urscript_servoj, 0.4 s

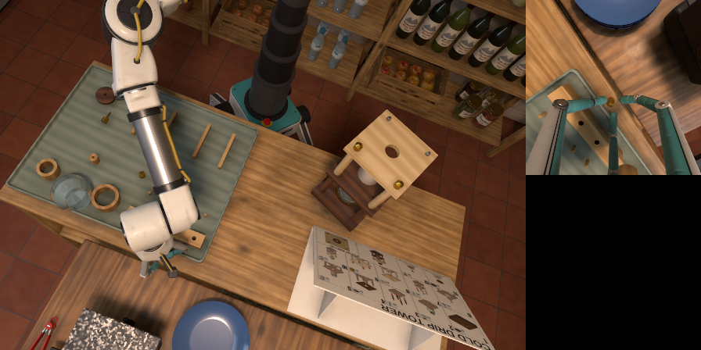R joints 70 68 -98 62 96 -62 107, 490 -687 34, 0 0 -100, -40 -92 0, 29, tips 0 -20 199, 18 11 199, -18 11 199. Torso joints 448. Base. Camera 709 -683 1037, -27 31 -91, 50 85 15
servoj([1.2153, 1.1818, -1.7093, 1.0783, 1.6748, -1.0857, 1.8650])
rq_move(213)
set_thumb([0.000, -0.020, 0.199])
set_index([0.018, 0.011, 0.199])
set_middle([-0.018, 0.011, 0.199])
set_torso([0.448])
set_base([0.000, 0.000, 0.0000])

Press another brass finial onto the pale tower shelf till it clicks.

servoj([1.1776, 1.1504, -1.7037, 1.0302, 1.6889, -1.0565, 1.8443])
rq_move(212)
set_thumb([0.000, -0.021, 0.200])
set_base([0.000, 0.000, -0.0001])
